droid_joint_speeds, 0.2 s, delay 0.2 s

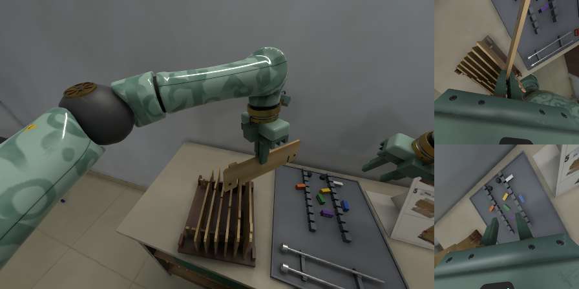R joints 111 89 -94 117 -124 94 -140, 448 -444 1016, 34 0 -94, -60 -77 -22, 36. L joints 109 -6 -86 70 139 -108 48, 462 -119 1057, -6 -14 -99, -89 -45 12, 5. Torso joints 295. Base. Head 0 39. Camera 169 0 1341, 78 0 -63, 0 -100 0

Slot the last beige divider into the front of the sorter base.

[0.00, 0.00, 0.00, -0.01, 0.00, 0.00, 0.00, 0.67, -0.17, 0.29, 0.22, 0.46, -0.20, -0.23, -0.95, 1.00, 0.000, 0.000, 0.000, 0.00, 0.00, 0.00]
